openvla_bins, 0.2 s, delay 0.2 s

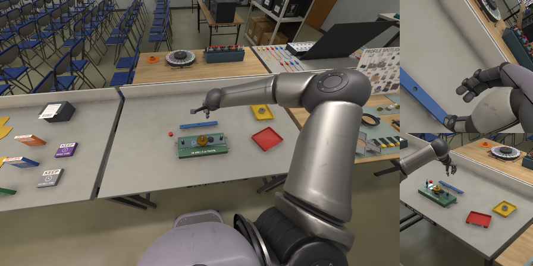R 34 -97 665, 2 57 82, -14 -81 57, 28, tips 13 19 105, 20 59 105, 5 60 105, -8 34 55. Base. Head -8 55. Camera 1451, 0 -57 -82

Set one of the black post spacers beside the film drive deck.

147 155 131 128 128 128 90 128 128 128 128 128 128 128 128 128 128 128 128 128 128 128 128 128
